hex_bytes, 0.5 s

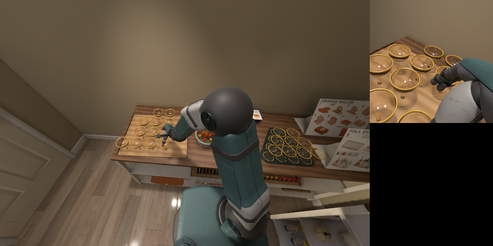R -136 659 435, -44 90 -3, -7 0 100, 96, tips 16 -10 124, 21 103 125, 4 103 126. Base. Camera 858, 0 77 64, 100 0 0

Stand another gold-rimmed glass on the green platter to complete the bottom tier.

6EE802A26800800800000800800800800800800800800800800800800
